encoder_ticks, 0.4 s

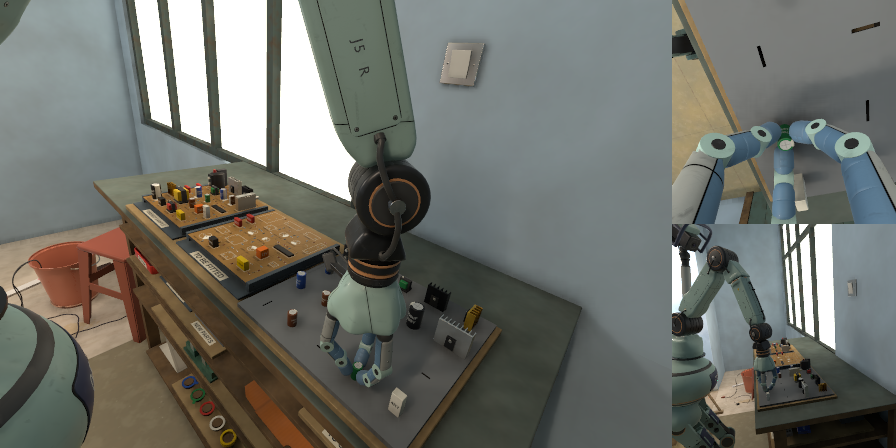R joints 33 34 120 10 21 3, 335 -234 842, 0 0 -100, 71 -71 0, 11, tips 0 -12 147, 12 7 147, -13 7 147. Torso joints 291. Base. Camera 64 -404 1197, 69 59 -42, 68 -73 9
2424,2434,3408,2160,2289,2081,11,0,-12,147,12,7,147,-13,7,147,291,0,0,2048

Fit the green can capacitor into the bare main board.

2423,2418,3412,2154,2301,2085,0,0,-10,146,8,5,145,-9,5,145,291,0,0,2048
